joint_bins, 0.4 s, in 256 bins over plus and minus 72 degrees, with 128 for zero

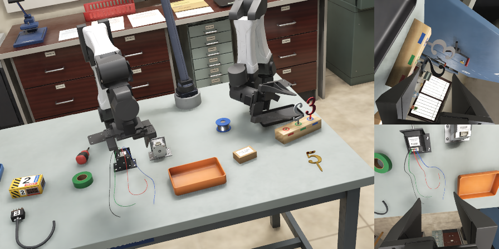R joints 0 20 79 77 89 3, 397 -295 127, 7 2 -100, 4 100 2, 75. L joints 47 17 158 -76 160 -66, 372 219 88, 92 39 -5, -7 28 96, 75. Camera 1423 -415 759, -84 23 -50, 34 93 -14

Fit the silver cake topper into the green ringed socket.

128 128 128 128 128 128 255 139 98 131 143 137 120 253
